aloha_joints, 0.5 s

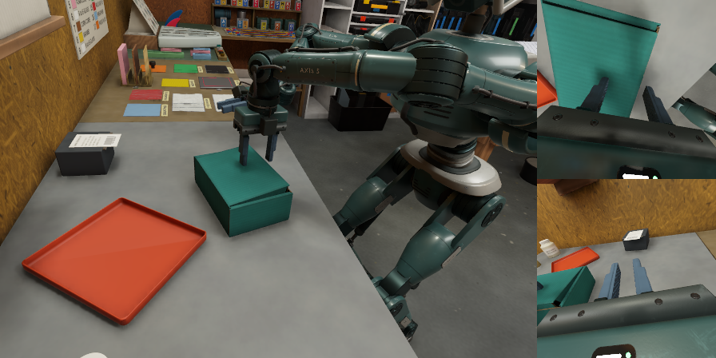R joints 93 81 -123 127 -33 -47 117, 512 -319 131, 99 8 -11, 8 -100 -1, 22. L joints 103 -7 -109 59 110 -79 -26, 514 -79 96, 4 0 -100, -100 -4 -4, 58. Torso joints 255. Base. Camera 804 503 460, -41 -73 -54, -89 44 9
[1.804, -0.120, -1.902, 1.028, 1.927, -1.377, -0.449, 0.53, 1.627, 1.416, -2.138, 2.222, -0.570, -0.814, 2.039, 0.20, 0.255, 0.000, 0.000, 0.000]

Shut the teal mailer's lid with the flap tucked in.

[1.728, -0.157, -1.886, 0.897, 1.969, -1.445, -0.536, 0.52, 1.626, 1.413, -2.138, 2.220, -0.569, -0.814, 2.040, 0.20, 0.254, 0.000, 0.000, 0.000]
